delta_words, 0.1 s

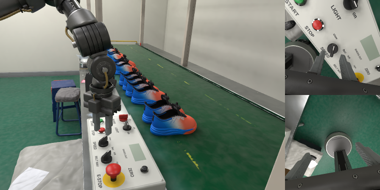R -310 61 62, 0 100 0, -47 0 -88, 110. L -113 345 550, 0 100 0, 88 0 -47, 36. Camera 1236, 2 37 93, 100 -5 0

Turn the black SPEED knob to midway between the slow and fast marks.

R right 0 L down 7 tipaway 0
